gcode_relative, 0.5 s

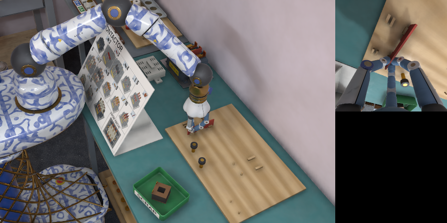R 524 -309 895, 0 -1 -100, 2 -100 1, 1, tips 0 -10 147, 6 5 145, -6 5 146. Base. Camera -57 -1099 2006, 35 59 -73, 88 -47 4

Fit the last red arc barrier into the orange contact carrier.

G91 G1 X8.3 Y20.5 Z53.4 A2.3 B-0.2 C0.2 S0.0
M100 (index) 1.1 -0.8 0.6
M100 (middle) -1.0 -0.9 0.9
